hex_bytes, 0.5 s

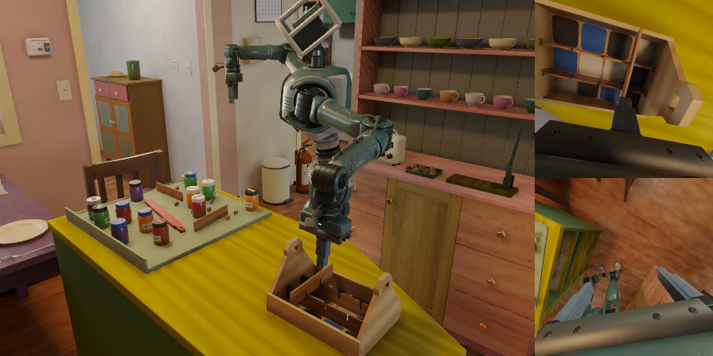R -159 323 1946, 0 100 0, 10 0 100, 110. L 121 522 858, -3 100 2, -74 -4 67, 0. Base. Camera 624, 0 34 94, 100 1 0

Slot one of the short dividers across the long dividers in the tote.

8008008008008008000009577DE8CB7B97F6801FEE800800800
